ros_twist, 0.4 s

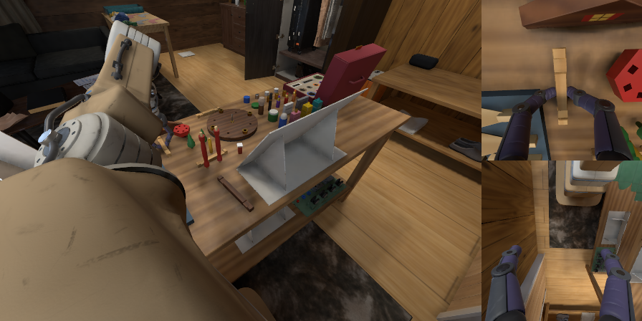R 367 -177 305, 0 0 -100, 0 100 0, 126, tips 0 -74 146, 0 74 147. L 153 755 18, 0 0 -100, 100 -1 0, 12, tips 0 14 145, 0 -14 146. Base. Head 55 45. Camera 72 70 537, 40 58 -71, 82 -57 0

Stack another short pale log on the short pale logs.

right_twist: {linear: {x: 0.000, y: 0.000, z: 0.000}, angular: {x: 0.00, y: 0.00, z: 0.00}}
right_gripper: {position: 0.126}
right_thumb: {thumb_x: 0.000, thumb_y: 0.000, thumb_z: 0.000}
right_index: {index_x: 0.000, index_y: 0.000, index_z: 0.000}
left_twist: {linear: {x: -0.006, y: -0.009, z: 0.047}, angular: {x: 0.00, y: 0.00, z: 0.00}}
left_gripper: {position: 0.000}
left_thumb: {thumb_x: 0.000, thumb_y: 0.000, thumb_z: 0.000}
left_index: {index_x: 0.000, index_y: 0.000, index_z: 0.000}
cmd_vel: {linear: {x: 0.000, y: 0.000}, angular: {z: 0.000}}
head: {pan: 0.00, tilt: 0.00}
